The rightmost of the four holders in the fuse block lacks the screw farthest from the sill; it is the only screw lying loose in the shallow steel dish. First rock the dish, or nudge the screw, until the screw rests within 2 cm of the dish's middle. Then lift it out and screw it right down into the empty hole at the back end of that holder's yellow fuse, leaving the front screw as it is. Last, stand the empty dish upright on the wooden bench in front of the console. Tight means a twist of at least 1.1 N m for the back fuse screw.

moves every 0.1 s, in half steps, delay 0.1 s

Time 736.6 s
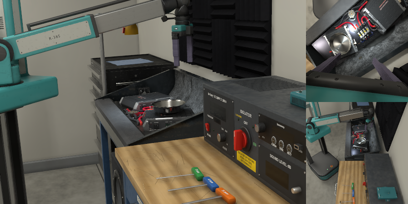C512 R535565751500600500549500587128e512500743

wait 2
R500502500e500500500
hold
Re500498500
R500502500e501500498
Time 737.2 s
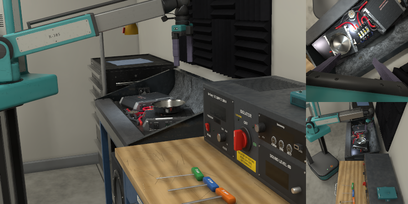C512 R535565751500600500549500587128e512500743

R500498500e500494500
Re500498500
hold
hold
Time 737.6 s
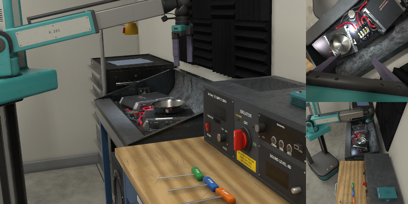C512 R535565751500600500549500587128e512499743

hold
hold
hold
hold
R493514483
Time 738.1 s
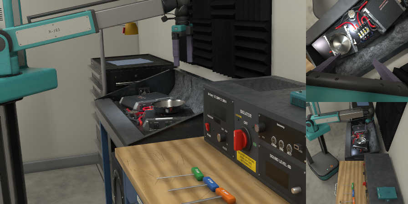C512 R535565751500600500549500587128e512499743

R482532465500496500500
R470554449500478500500
R462566442500454500500
R458572439500434500500
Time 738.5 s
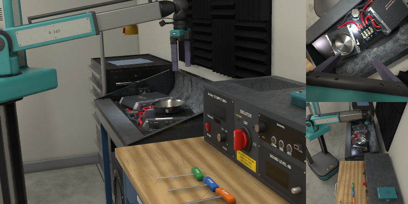C512 R532571744500600500543500590128e508505737

R458572441500424500500
R463564451500430500500
R471550459500442500500
R481534473498460499500
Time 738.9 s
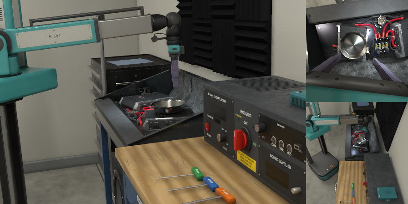C512 R523586732500600501494499600128e499518726

R488520484498476499500
R494510492499488502500
hold
R500500500500500500500
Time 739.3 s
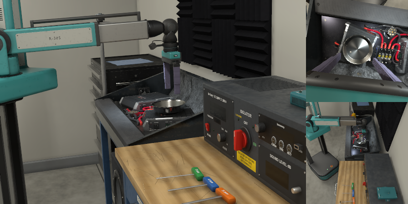C512 R520592728500600500473500596128e496522722

hold
hold
hold
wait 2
R502504494500494500460
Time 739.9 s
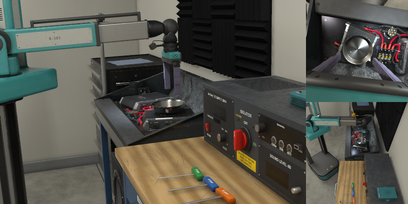C512 R520592728500600500473500596128e496522722

R503508490500486500460
R504514487500480500460
R503516484500476500460
R503518482500474500460
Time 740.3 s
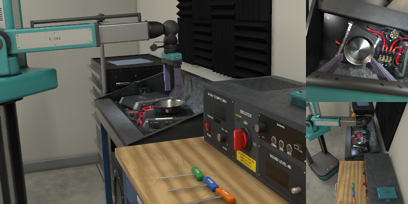C512 R521593726500600500464500593099e496524721

R503518482500474500460
R505518483500474500460
R503518482500474500460
R503518482500476500460
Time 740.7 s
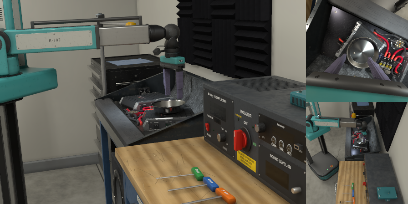C512 R522597723500600500447500585076e497527718

R503520484500478500462
R503530490498484499500
R502540494498490499500
R501540498
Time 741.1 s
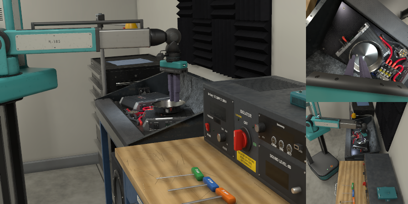C512 R522602719500600500434500575016e498531715

R500534500
R500526500
R500518500
hold
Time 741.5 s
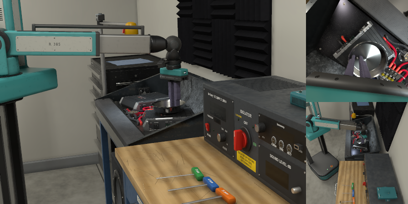C512 R522610719500600500433500574016e498538715

hold
hold
R500500500500500500493
hold
